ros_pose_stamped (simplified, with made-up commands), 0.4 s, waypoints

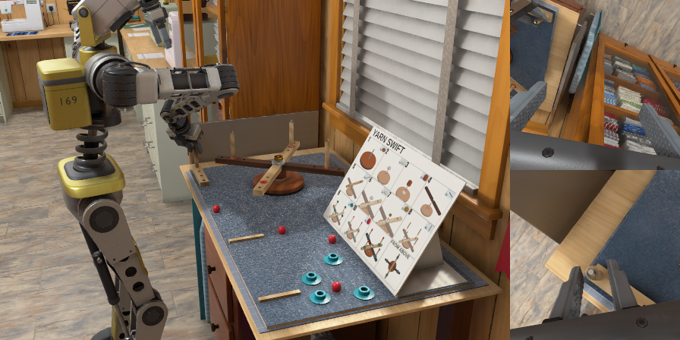R 351 141 94, 45 35 -82, 61 -79 0, 29. L 324 340 437, 26 0 -97, 0 100 0, 110. Base. Camera -227 -1614 778, 38 84 -39, 90 -43 -2
right_pose: {position: {x: 0.3506, y: 0.1413, z: 0.0937}, orientation: {x: -0.903, y: -0.308, z: -0.283, w: 0.096}}
right_gripper: {position: 0.0289}
left_pose: {position: {x: 0.3241, y: 0.3397, z: 0.4375}, orientation: {x: 0.000, y: 0.992, z: 0.000, w: 0.130}}
left_gripper: {position: 0.1100}
base: {forward: 0.0000, left: 0.0000, turn_left: 0.000}

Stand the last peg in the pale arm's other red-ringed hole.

right_pose: {position: {x: 0.3513, y: 0.1414, z: 0.0759}, orientation: {x: -0.903, y: -0.308, z: -0.284, w: 0.097}}
left_pose: {position: {x: 0.3240, y: 0.3397, z: 0.4372}, orientation: {x: 0.000, y: 0.992, z: 0.000, w: 0.130}}
base: {forward: -0.0001, left: 0.0000, turn_left: 0.000}
